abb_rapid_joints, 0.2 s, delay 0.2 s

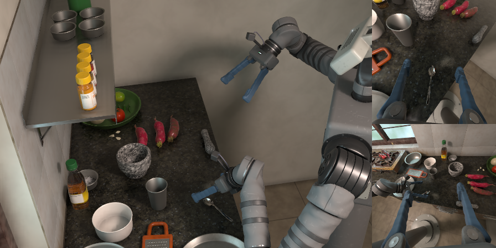R joints 69 54 -34 144 -127 98 8, 416 -110 372, 53 58 -62, 72 -69 -3, 124. L joints 21 34 -42 141 55 -107 -113, 450 87 91, 61 -32 -73, -47 -88 0, 124. Camera 77 1230 1263, 29 -75 -60, -94 -33 -5
T_ROB_R: MoveAbsJ [69.2,54.2,-33.7,143.8,-126.7,98.0,8.5], vmax, fine, tool0;
T_ROB_R: g_MoveTo 124.0;
T_ROB_L: MoveAbsJ [20.5,34.0,-41.7,140.5,55.2,-106.5,-113.0], vmax, fine, tool0;
T_ROB_L: g_MoveTo 124.0;

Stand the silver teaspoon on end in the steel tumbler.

T_ROB_L: MoveAbsJ [13.0,38.1,-42.3,142.0,43.5,-94.8,-117.0], vmax, fine, tool0;
T_ROB_L: g_MoveTo 84.0;
